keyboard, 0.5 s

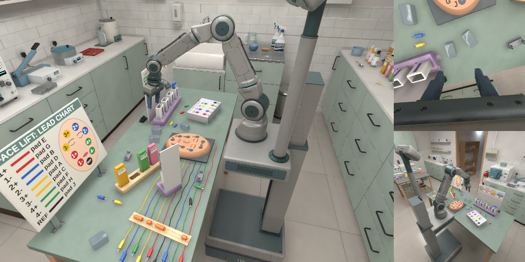R -237 604 1105, -16 98 8, -47 0 -88, 55. Base. Camera 831, -1 58 81, 100 1 0

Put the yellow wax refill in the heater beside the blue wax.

> a31 f5 s139 e4
